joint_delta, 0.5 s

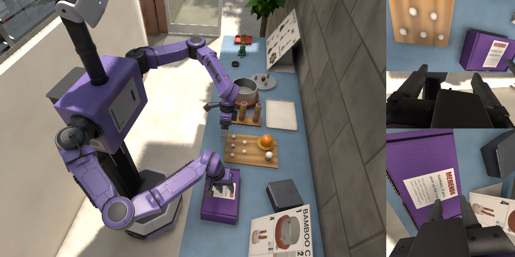R joints 71 37 100 94 -93 -91 -12, 592 -126 138, 34 4 -94, 93 11 35, 38. L joints 91 43 86 98 -56 -88 86, 527 114 202, 3 -26 -97, 11 -96 26, 94. Torso joints 823. Base. Camera 625 -560 1042, -22 60 -77, 95 30 -4

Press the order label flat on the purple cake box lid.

R510732539689586478459556 L501500500501500500501501 B500500500
